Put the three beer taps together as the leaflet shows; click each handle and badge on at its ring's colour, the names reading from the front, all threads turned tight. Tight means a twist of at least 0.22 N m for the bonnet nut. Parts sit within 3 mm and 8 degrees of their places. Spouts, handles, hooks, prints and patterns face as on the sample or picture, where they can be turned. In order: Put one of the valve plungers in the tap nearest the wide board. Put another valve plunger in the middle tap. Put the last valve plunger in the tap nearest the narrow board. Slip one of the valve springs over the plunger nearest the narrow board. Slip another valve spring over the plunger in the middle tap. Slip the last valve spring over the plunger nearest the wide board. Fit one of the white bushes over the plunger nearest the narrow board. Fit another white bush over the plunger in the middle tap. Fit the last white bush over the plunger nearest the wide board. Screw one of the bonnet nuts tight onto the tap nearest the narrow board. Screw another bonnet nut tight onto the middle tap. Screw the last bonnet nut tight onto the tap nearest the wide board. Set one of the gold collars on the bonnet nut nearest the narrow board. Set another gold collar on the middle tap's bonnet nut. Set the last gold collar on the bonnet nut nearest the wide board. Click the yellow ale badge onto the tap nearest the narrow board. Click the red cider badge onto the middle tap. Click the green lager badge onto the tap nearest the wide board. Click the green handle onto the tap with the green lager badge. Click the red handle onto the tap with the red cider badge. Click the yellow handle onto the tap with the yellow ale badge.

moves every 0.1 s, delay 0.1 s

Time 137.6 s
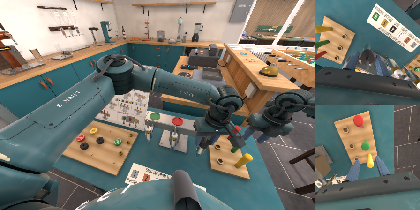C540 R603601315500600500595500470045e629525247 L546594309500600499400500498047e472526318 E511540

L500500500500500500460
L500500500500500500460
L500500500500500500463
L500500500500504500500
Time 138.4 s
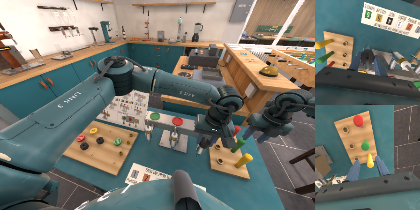C540 R603601315500600500595500470045e629525247 L546594309499600499411500546036e472528318 E511540

L500500500500551499500
L500500500500552499500
L500500500500552499500
L500500500500552498500
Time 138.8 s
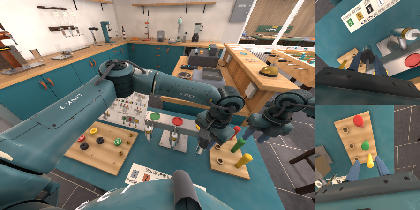C540 R603601315500600500595500470045e629525247 L546594309499600500467499594036e473529318 E511540

L500500500499553498500
L500499500499552499500
L500499500499552499500
L500499500499552499500
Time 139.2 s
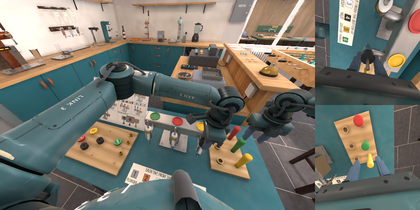C540 R603601315500600500595500470045e629525247 L546594308499600501543500590036e472531318 E511540

L500499500499552499500
L500499500499552499500
L500499500499552499500
L500499500499553500500
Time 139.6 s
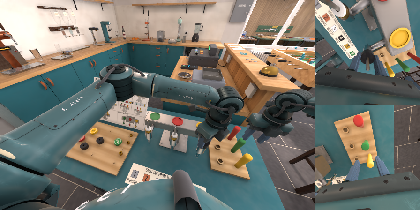C540 R603601315500600500595500470045e629525247 L546594308500600500594500535036e472532319 E511540

L500499500499552500500
L500499500500552500500
L500499500500552499500
L500499500500549499500
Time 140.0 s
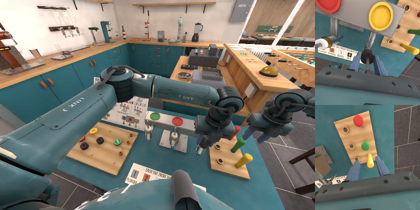C540 R603601315500600500595500470045e629525247 L546594308500600500592500461036e472534319 E511540

L500499500500532499500
hold
hold
hold
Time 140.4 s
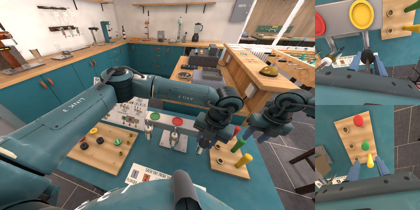C540 R603601315500600500595500470045e629525247 L546594308500600500579500438036e472534319 E511540

hold
hold
L500498500
L500498500499502500500
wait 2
L500498500500507500500
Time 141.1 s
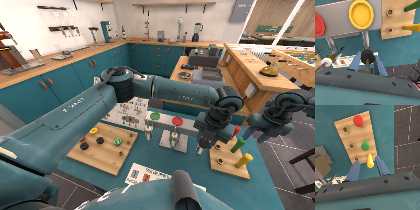C540 R603601315500600500595500470045e629525247 L546594308500600500578500438036e472534319 E511540

L500498500500512500500
L500498500500511500500
hold
hold
